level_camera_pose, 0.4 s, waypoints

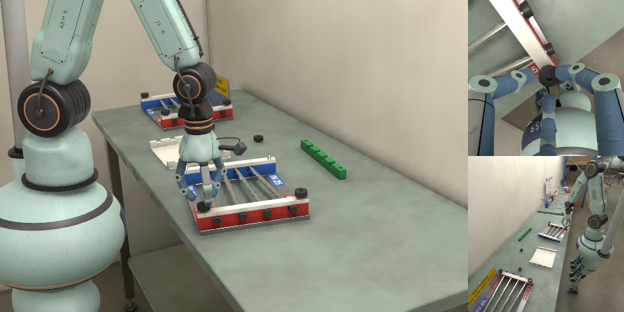R -87 537 1134, 1 100 -1, -75 0 -67, 33, tips 0 -24 146, 23 8 145, -19 16 145. Base. Camera 623, -1 37 93, 100 4 0
R478634534501600499425500433033t500500500i500500500m500500500 B500500500

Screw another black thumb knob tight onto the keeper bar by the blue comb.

R484631556513599500479503402037t500498501i500504501m497498501
